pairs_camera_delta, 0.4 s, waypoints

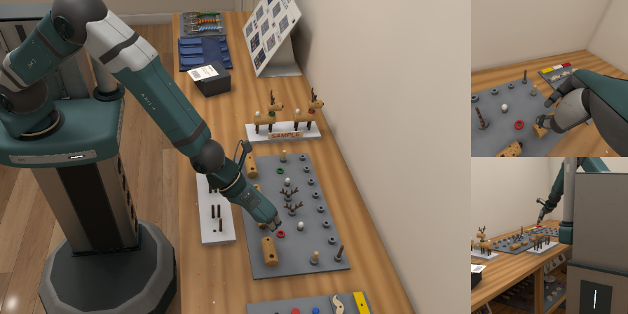R 85 149 930, 32 45 83, 60 58 -55, 10, tips 15 29 124, 15 64 126, 7 44 74. Base. Camera 1707, 2 -71 -71

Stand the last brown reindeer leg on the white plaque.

position x=+155 y=+51 z=-22 rotation rx=+0.0 ry=+0.4 rz=-0.8 grip=+1 thumb thumb_x=+0 thumb_y=+0 thumb_z=+0 index index_x=+0 index_y=+1 index_z=+0 middle middle_x=+0 middle_y=+0 middle_z=+0 | base forward=+0 left=+0 turn_left=+0.0
